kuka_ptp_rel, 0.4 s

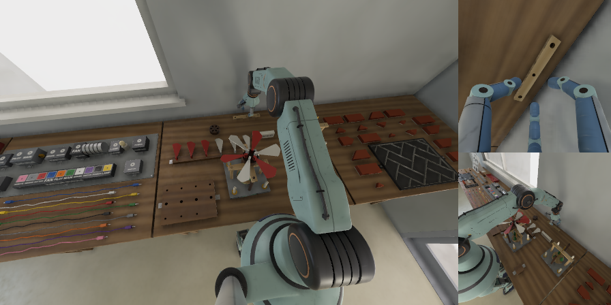R joints 2 64 54 1 45 -2, 724 -23 72, 22 0 -97, 97 0 22, 51, tips 0 -34 147, 29 17 147, -29 17 147. Torso joints 318. Base. Camera 36 201 754, 50 -7 -86, -15 -99 0

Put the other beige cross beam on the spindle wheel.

PTP_REL {A1 -0.33, A2 1.47, A3 -2.54, A4 -0.17, A5 1.08, A6 0.44}
